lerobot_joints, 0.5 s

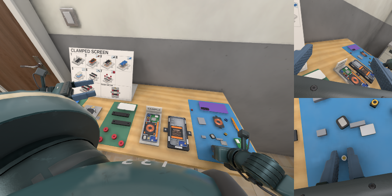R joints 44 48 -73 124 -151 69 52, 427 -119 21, 51 23 -83, 40 -92 0, 17. L joints -39 20 74 125 126 -73 132, 258 431 250, 87 -49 -7, -48 -86 17, 110. Torso joints 432. Base. Camera 98 45 513, 61 40 -68, 55 -84 0
{"right_j1.pos": 44.0, "right_j2.pos": 47.8, "right_j3.pos": -72.9, "right_j4.pos": 124.2, "right_j5.pos": -151.1, "right_j6.pos": 68.6, "right_j7.pos": 52.5, "right_grip.pos": 15, "left_j1.pos": -39.0, "left_j2.pos": 20.4, "left_j3.pos": 73.6, "left_j4.pos": 124.8, "left_j5.pos": 126.1, "left_j6.pos": -72.6, "left_j7.pos": 131.6, "left_grip.pos": 100, "t1.pos": 431.8, "forward.pos": 0.0, "left.pos": 0.0, "turn_left.pos": 0.0}

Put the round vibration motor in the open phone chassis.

{"right_j1.pos": 43.4, "right_j2.pos": 47.5, "right_j3.pos": -73.0, "right_j4.pos": 123.7, "right_j5.pos": -151.9, "right_j6.pos": 68.4, "right_j7.pos": 52.9, "right_grip.pos": 13, "left_j1.pos": -39.0, "left_j2.pos": 20.4, "left_j3.pos": 73.6, "left_j4.pos": 124.7, "left_j5.pos": 126.1, "left_j6.pos": -72.6, "left_j7.pos": 131.6, "left_grip.pos": 100, "t1.pos": 431.8, "forward.pos": 0.0, "left.pos": -0.1, "turn_left.pos": 0.0}
